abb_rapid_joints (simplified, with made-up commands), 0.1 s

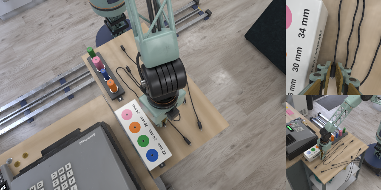R joints 14 54 83 0 35 -21, 954 -222 25, 13 -3 -99, -12 99 -5, 12. Torso joints 154. Camera 1031 -327 705, -30 14 -94, 54 84 -4
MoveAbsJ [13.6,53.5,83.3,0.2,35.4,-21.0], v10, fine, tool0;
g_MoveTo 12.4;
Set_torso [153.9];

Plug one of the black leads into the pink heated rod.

MoveAbsJ [13.3,51.7,84.1,-1.2,36.0,-20.7], v100, fine, tool0;
g_MoveTo 0.0;
